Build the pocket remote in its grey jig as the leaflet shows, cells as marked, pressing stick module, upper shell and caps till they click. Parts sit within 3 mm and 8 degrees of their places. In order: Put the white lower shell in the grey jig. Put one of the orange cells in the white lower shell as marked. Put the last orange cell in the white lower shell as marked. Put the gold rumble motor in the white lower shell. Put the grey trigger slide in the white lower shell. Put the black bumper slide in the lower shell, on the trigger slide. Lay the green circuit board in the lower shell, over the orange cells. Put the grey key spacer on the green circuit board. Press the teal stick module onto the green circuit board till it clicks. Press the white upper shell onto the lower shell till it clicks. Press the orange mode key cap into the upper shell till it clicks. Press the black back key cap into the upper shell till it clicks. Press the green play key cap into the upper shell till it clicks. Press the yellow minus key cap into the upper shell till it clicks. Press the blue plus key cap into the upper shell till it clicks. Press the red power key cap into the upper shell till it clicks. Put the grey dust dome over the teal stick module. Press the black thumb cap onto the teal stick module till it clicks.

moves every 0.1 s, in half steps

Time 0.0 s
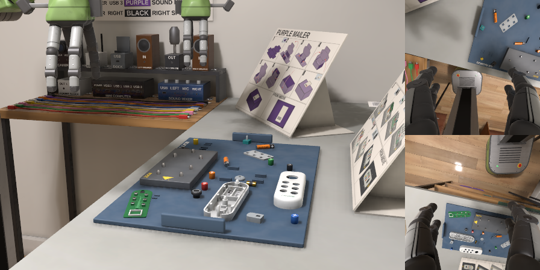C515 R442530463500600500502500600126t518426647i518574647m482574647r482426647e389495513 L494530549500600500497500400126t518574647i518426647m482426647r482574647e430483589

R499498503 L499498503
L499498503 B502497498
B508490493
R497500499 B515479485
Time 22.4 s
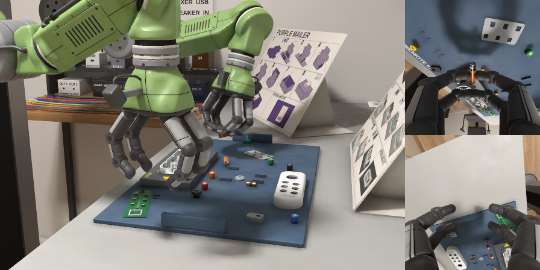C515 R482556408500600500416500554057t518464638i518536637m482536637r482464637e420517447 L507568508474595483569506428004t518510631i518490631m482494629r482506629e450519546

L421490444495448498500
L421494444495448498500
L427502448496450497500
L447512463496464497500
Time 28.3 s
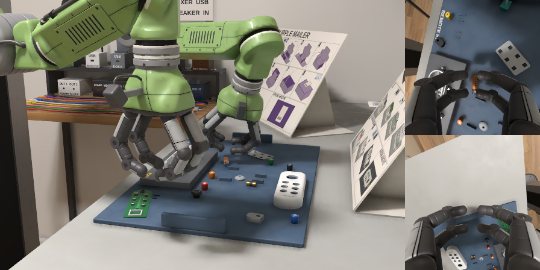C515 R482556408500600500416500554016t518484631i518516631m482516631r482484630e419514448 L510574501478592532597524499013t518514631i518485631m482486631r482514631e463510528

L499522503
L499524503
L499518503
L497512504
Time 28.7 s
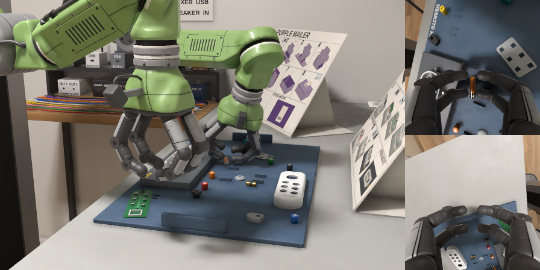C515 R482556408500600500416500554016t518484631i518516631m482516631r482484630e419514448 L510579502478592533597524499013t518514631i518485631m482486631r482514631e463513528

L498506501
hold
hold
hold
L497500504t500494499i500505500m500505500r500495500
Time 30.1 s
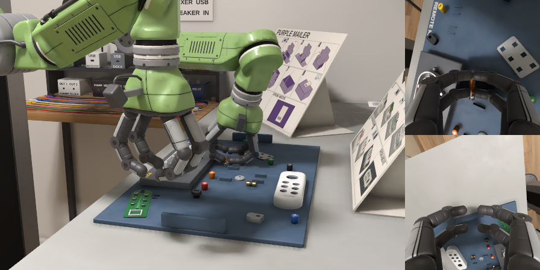C515 R482556408500600500416500554016t518484631i518516631m482516631r482484630e419514448 L510580502478592532597524499000t518507630i518494630m482489631r482510631e463514528

L498494501t500498499i500504498m500507496r500493497
L498488501t500499500i500501500m500505498r500495498
L489474501500502496500
L478464499501508493500
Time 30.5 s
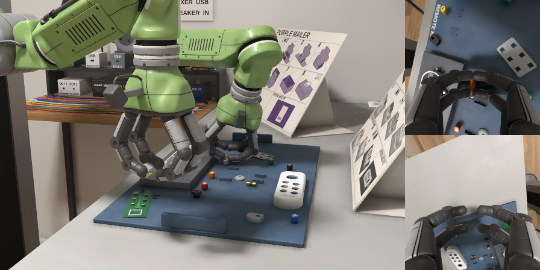C515 R483556408500600500416500554016t518484631i518516631m482516631r482484630e419514448 L509577501479592532597523499000t518507630i518494630m482489631r482510631e461512528

L463460495499514487500t500500499
L448464493499518483500m500505497
L439470493500522480500
L439478491498524481500t500498499i500503498m500506496r500494497
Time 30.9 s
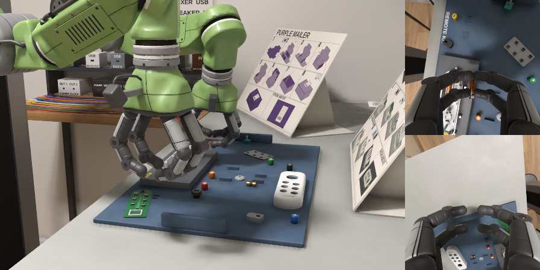C515 R482556408500600500416500554016t518484631i518516631m482516631r482484630e419514448 L500569500495594533598510486000t518508629i518494630m482490632r482510631e448512534

R499498503 L448492493497520484500t500496499i500506497m500509495r500491495
L461504496499514487500t500497499i500504498m500508496r500492496
L475508498499508494500t500499500i500501499m500505497r500495497
L488508499501504497500t500500499
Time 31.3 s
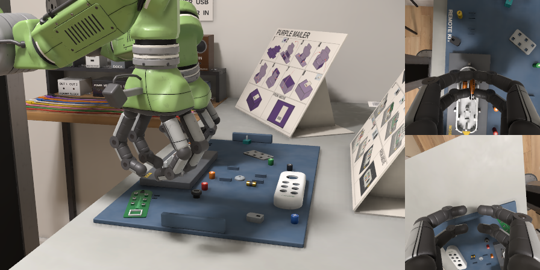C515 R482556408500600500416500554016t518484631i518516631m482516631r482484630e420514448 L491569498508595531597500474000t518507630i518494630m482490631r482510631e439516539

L496504500500502500500t500500499i500501499
hold
Lt500499500
hold
hold
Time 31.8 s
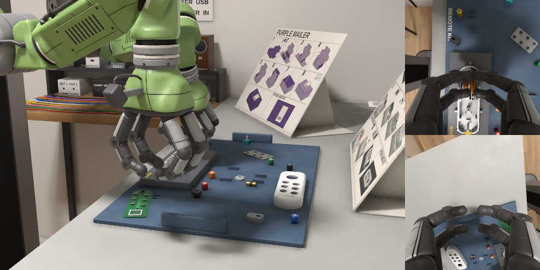C515 R482556408500600500416500554016t518484631i518516631m482516631r482484630e420514448 L491569498509595531596500473000t518507630i518494629m482490631r482510631e438516539

hold
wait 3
L499506503
L499512503
L499514503
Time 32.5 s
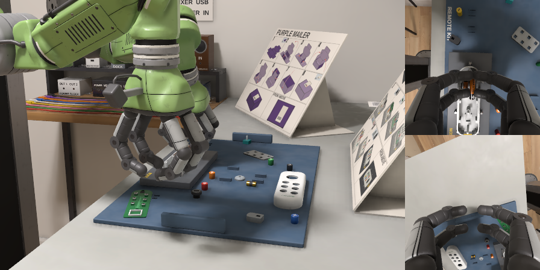C515 R482556408500600500416500554016t518484631i518516631m482516631r482484630e420514448 L491571498509595531596500473000t518507630i518494629m482490631r482510631e439517539

L499510503
L501508502
L498506501
hold
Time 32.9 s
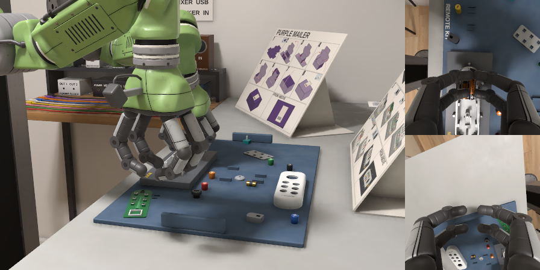C515 R482556408500600500416500554016t518484631i518516631m482516631r482484630e420514448 L491573498509595531596500473000t518507630i518494629m482489632r482510630e439518540

Lr500496499
hold
hold
L499502503t500500499i500501500m500505498
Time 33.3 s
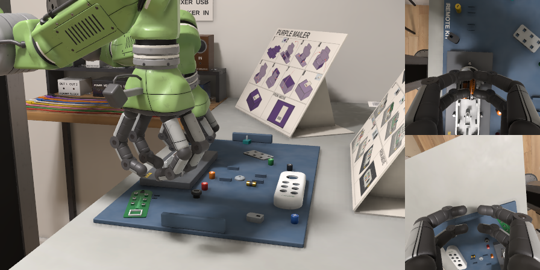C515 R482556408500600500416500554016t518484631i518516631m482516631r482484630e420514448 L491573498509595531596500473000t518507630i518494629m482489632r482510630e438518540

L499500503t500503500i500497500m500502498r500500499
Lt500506501i500493501m500498499r500504500
L498496501t500506501i500492501m500497499r500505500
L498488501m500496500r500505501
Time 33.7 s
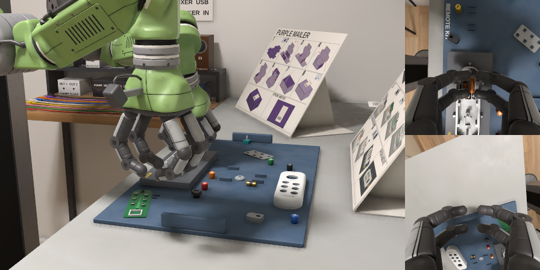C515 R482556408500600500416500554016t518484631i518516631m482516631r482484630e420514448 L491572498509595531596500473008t518513630i518488630m482488631r482512630e439518540

L500480500500498500500m500498500
L511478490496484497500r500501500
L526478475491466495500
L543486456488446493500e544490457
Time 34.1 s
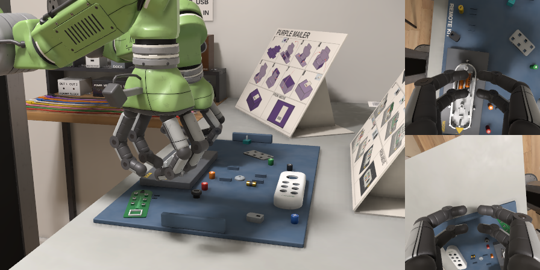C515 R482556408500600500416500554016t518484631i518516631m482516631r482484630e420514448 L493569497508595530598498481013t518514630i518486631m482486631r482515630e441516537

Re502500499 L558494440483430488500e555496448
L564500435483422483500
L564504433484420481500
L562508434487420477500
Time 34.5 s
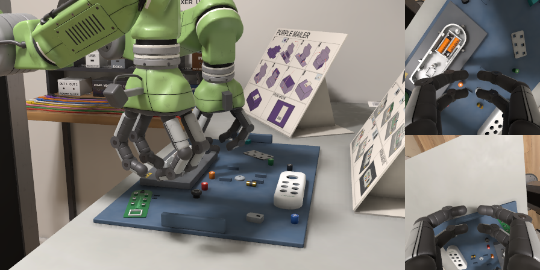C515 R483556408500600500416500554016t518484631i518516631m482516631r482484630e419514448 L507569481503598522591488541013t518515630i518486631m482486631r482515630e454516525

L560512435491420476500
L557514438493426477500
L553518442496432478500
L541518455498448481500
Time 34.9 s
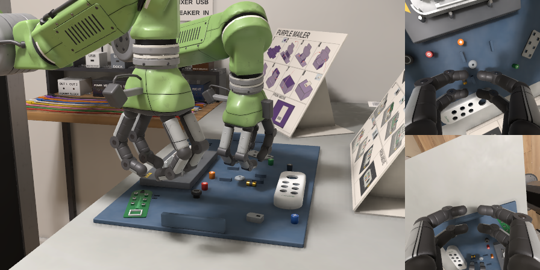C515 R482556408500600500416500554016t518484631i518516631m482516631r482484630e419514448 L520572468507597522552478582013t518515630i518486631m482486631r482515630e465515512

L526514470498464486500
L514512487497480493500
L503508496
hold
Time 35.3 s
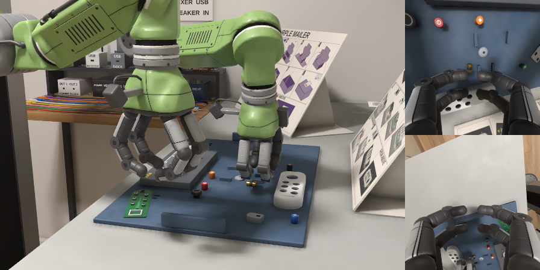C515 R482556408500600500416500554016t518484631i518516631m482516631r482484630e419514448 L524575463508597523536476590013t518515630i518485631m482486631r482515630e468513507

L499500503499500498500
hold
hold
hold
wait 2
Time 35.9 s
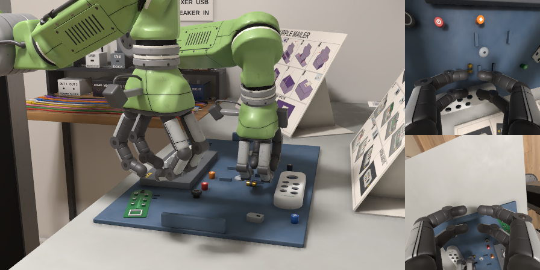C515 R482556408500600500416500554016t518484631i518516631m482516631r482484630e419514448 L524575463509597522536476590013t518515630i518485631m482486631r482515630e468513508

hold
L497510504
L495522503500498500500
L495524503
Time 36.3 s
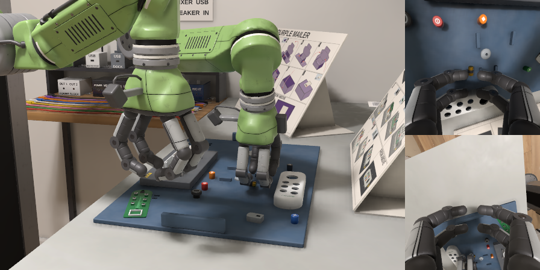C515 R482556408500600500416500554016t518484631i518516631m482516631r482484630e419514448 L524578463508597523535476590013t518515630i518485631m482486631r482515630e468514508

L499516503
L499510503
L499506503
hold
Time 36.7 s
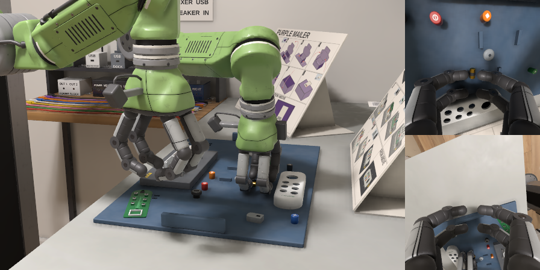C515 R482556408500600500416500554016t518484631i518516631m482516631r482484630e419514448 L524581463508597523535476591013t518515630i518485631m482486631r482515630e468515507

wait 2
L499500503t500495500i500505500m500505500r500495500
hold
L497500504t500495500i500505500m500505500r500495500
Lt500496500i500505500m500505500r500495500
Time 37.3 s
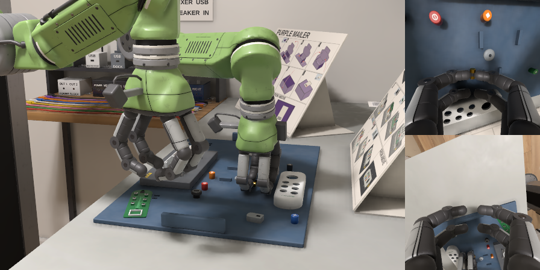C515 R482556408500600500416500554016t518484631i518516631m482516631r482484630e419514448 L524581463508597522535476591004t518510631i518489631m482490631r482510630e468515508

Lt500501500i500501500m500505500r500495500
Lm500505500r500495500
L499500503t500498498i500504498m500502498r500499499
Lt500496497i500506496m500504496r500496496
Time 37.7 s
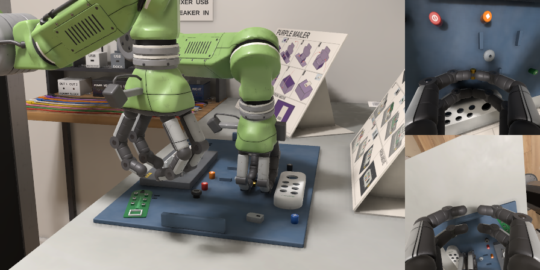C515 R482556408500600500416500554016t518484631i518516631m482516631r482484630e419514448 L524581463508597523535476591004t518511631i518491631m482494631r482507631e468515508

Lt500495498i500507496m500505496
Lt500494497i500508496m500506497r500495497
L499494503m500506497r500494497
L496488502t500493496i500509495m500507496
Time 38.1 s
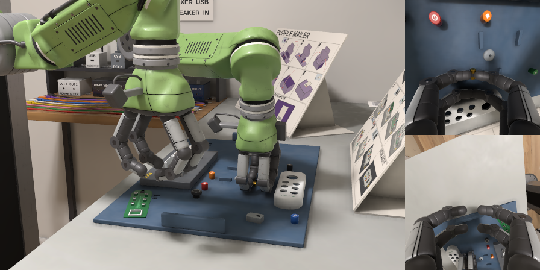C515 R482556408500600500416500554016t518484631i518516631m482516631r482484630e419514448 L524581463508597523535476591003t518510631i518491631m482495630r482506629e468515508

L489476505497508499500
L476464509496524502500
Re502502499 L449462517494550505500e453526542
L424464522490574507500
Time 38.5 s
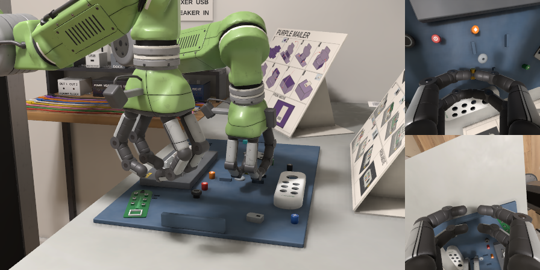C515 R482556408499600500416499554016t518484631i518516631m482516631r482484630e419514448 L519575465511598517552480583003t518510631i518491631m482495630r482506629e462519513

L413470527491586509500
L412478528493588512500
L413480525495588513500i500507496m500507496r500493496
L416486524498588514500i500506497
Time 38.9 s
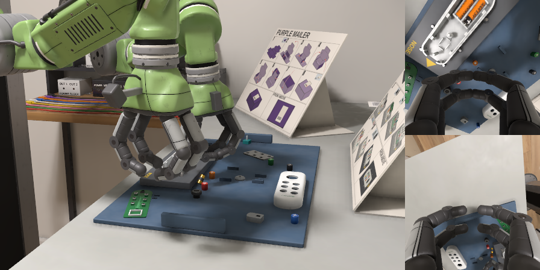C515 R482556408500600500416500554016t518484631i518516631m482516631r482484630e420514448 L502569469511599504589488543000t518507629i518495629m482495630r482506629e448525527

L422494521499584516500
L428502520500574515500
L444510517502556510500
L461516511501538506500
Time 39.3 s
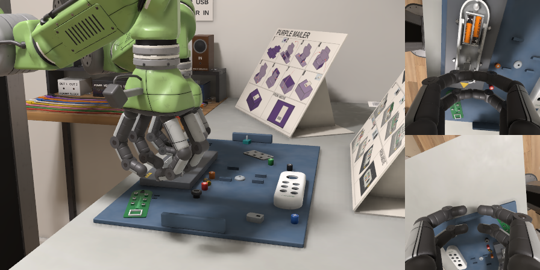C515 R482556408500600500416500554016t518484631i518516631m482516631r482484630e420514448 L486569473503600499599497487000t518507629i518495629m482495630r482506629e440525535

L478514506500522504500t500498500i500504499m500505498r500495498
L490508502t500500501i500501500m500502499r500498499
L498504501501502502500
Lt500500499r500498499
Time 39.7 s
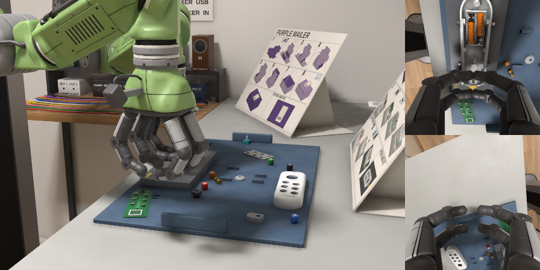C515 R482556408500600500416500554016t518484631i518516631m482516631r482484630e420514448 L482571474500600500596500474000t518507630i518494630m482494630r482507630e439526536

Lt500499499i500501499
hold
hold
L501498502
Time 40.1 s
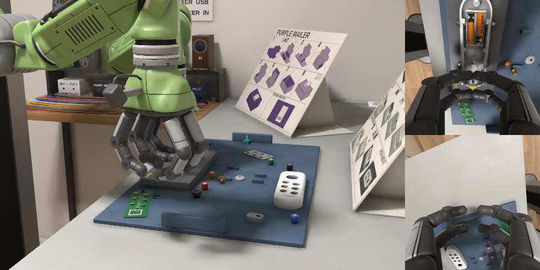C515 R482556408500600500416500554016t518484631i518516631m482516631r482484630e420514448 L482572474500600500596500473000t518508630i518494630m482494630r482507630e440526536

L512490501504494498500t500500499i500501500m500500499r500499499
L526484499512484497500t500503500i500496500m500495500r500504500
L545490497521474497500t500507501i500492501m500491501r500508501
L562500495527466496500t500507501i500491501m500491501r500509501
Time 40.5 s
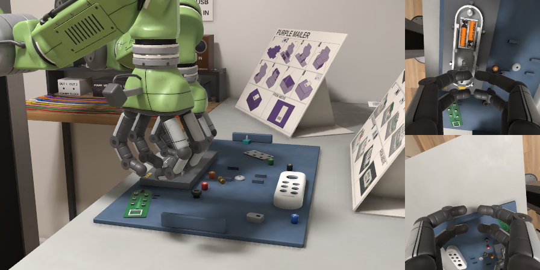C515 R482556408500600500416500554016t518484631i518516631m482516631r482484630e420514448 L488570474501600508599500484004t518511630i518491630m482490630r482510630e444522530

L569506497528464498500
L567510497528464498500r500503500
L555512499523470498500
L540512501515478500500m500501500r500499500
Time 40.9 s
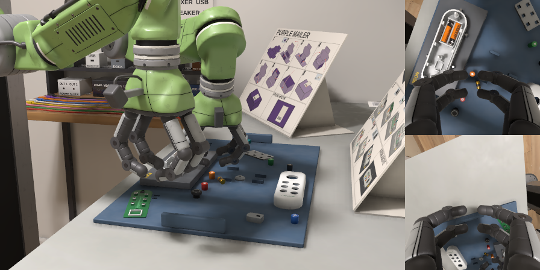C515 R483556408500600500416500554016t518484631i518516631m482516631r482484630e419514448 L502572473497596529599501510015t518516631i518485631m482484631r482516631e457515516

L521508503509488500500m500501500
L508504503
L501502502499498498500
hold
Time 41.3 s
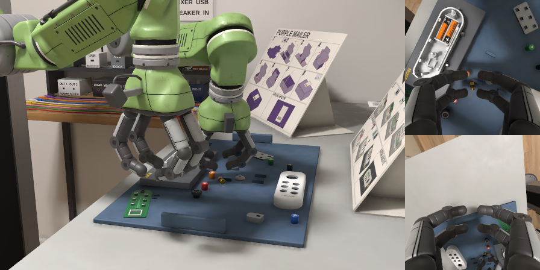C515 R482556408500600500416500554016t518484631i518516631m482516631r482484630e419514448 L505574474494594532599500516015t518516631i518485631m482485631r482515631e460513513

hold
hold
hold
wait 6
L500510504
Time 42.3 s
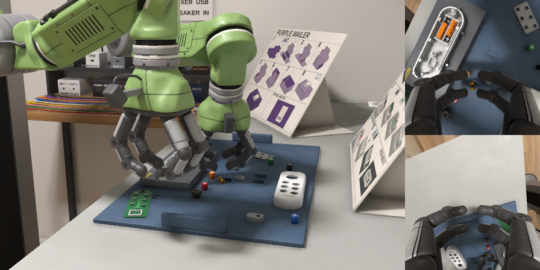C515 R482556408500600500416500554016t518484631i518516631m482516631r482484630e419514448 L505574473495595532599500516015t518516631i518485631m482485631r482515631e460513513

L500522504
L498524505
L499518503
L499512503
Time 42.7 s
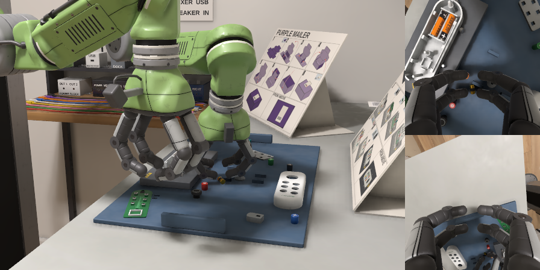C515 R482556408500600500416500554016t518484631i518516631m482516631r482484630e419514448 L505578474494594532599500516015t518516631i518484631m482485631r482515631e460516514

L499506503
hold
hold
L498500501t500497500i500503500m500503500r500497500
L498502501t500495500i500505500m500505500r500495500
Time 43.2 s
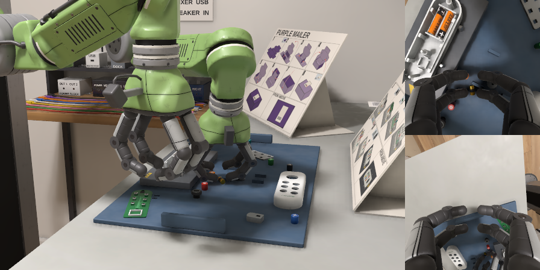C515 R482556408500600500416500554016t518484631i518516631m482516631r482484630e419514448 L505579474495595532599500516015t518516631i518485631m482485631r482515631e460516514

Li500505500m500505500r500495500
Lt500496500i500505500m500505500r500495500
Lt500497500i500505500m500506500r500495500
Lt500496500i500505500m500501499r500500499
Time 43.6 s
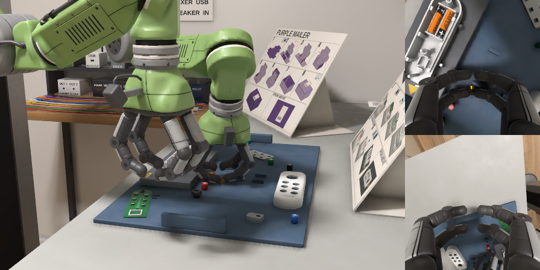C515 R482556408500600500416500554016t518484631i518516631m482516631r482484630e419514448 L505580474495595532599500516003t518510631i518490631m482489632r482510631e460516514

Lt500496500i500505500r500500499
Lt500496500
Lt500500499i500503498m500505498r500496499
Lt500500498i500503497m500506498r500495498
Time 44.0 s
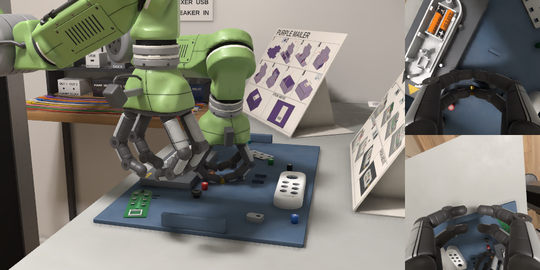C515 R482556408500600500416500554016t518484631i518516631m482516631r482484630e419514448 L505580474495595532599500516000t518507631i518494632m482490631r482511631e460516514

hold
L499498503
L499494503
L499486503
